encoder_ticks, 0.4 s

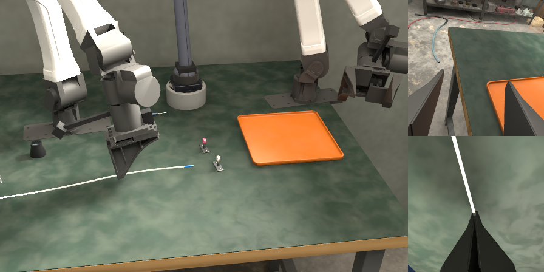R joints 30 -11 139 35 89 -60, 292 -206 19, 24 15 -96, -97 2 -24, 0. L joints -64 -15 157 43 19 89, 280 350 118, 84 -44 -32, -45 -89 5, 75. Camera 1134 -260 642, -81 22 -54, 26 97 1
2390,1926,3630,2450,3062,1366,0,1321,1873,3833,2535,2264,3055,75

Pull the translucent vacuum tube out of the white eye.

2386,1926,3633,2449,3061,1362,0,1321,1873,3833,2535,2264,3055,75
